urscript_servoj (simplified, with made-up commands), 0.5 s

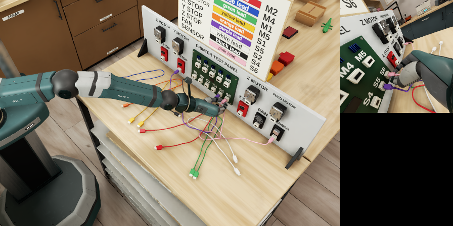R joints -51 74 42 -3 81, 589 720 76, -3 92 -39, 99 -2 -11, 4, tips 15 34 124, 15 61 125, 6 44 69. Torso joints 610. Base. Camera 1023 32 1009, -45 42 -78, 69 73 -1
servoj([-0.8976, 1.2837, 0.7277, -0.0556, 1.4072])
rq_move(246)
set_thumb([0.015, 0.034, 0.124])
set_index([0.015, 0.061, 0.125])
set_middle([0.006, 0.044, 0.069])
set_torso([0.610])
set_base([0.000, 0.000, 0.0000])

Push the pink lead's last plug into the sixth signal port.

servoj([-0.8964, 1.2801, 0.7365, -0.0613, 1.4062])
rq_move(235)
set_thumb([0.015, 0.031, 0.124])
set_index([0.016, 0.064, 0.125])
set_middle([0.006, 0.044, 0.073])
set_base([0.000, 0.000, -0.0008])
